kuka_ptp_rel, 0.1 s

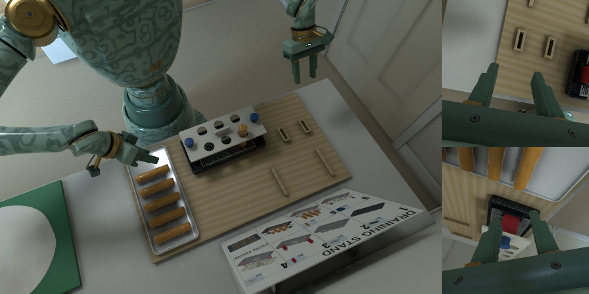R joints 59 72 -65 125 100 -64 -36, 423 -226 131, 24 48 -84, -94 -11 -33, 38. L joints 57 49 -40 105 92 -105 -128, 562 277 181, 42 -15 -89, -33 -94 1, 44. Torso joints 318. Base. Camera 843 -305 912, -34 28 -89, 68 73 -3

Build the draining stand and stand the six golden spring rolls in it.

R: PTP_REL {A1 -2.55, A2 2.49, A3 0.01, A4 -2.14, A5 4.93, A6 4.20, A7 -4.56}
